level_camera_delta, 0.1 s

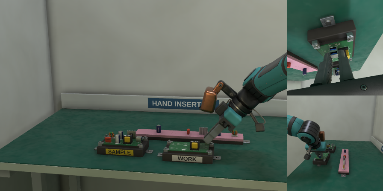R 187 426 1179, -64 75 14, -22 0 -98, 14. Camera 491, -1 24 97, 100 2 0

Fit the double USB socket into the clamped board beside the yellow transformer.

R496504501500500500486
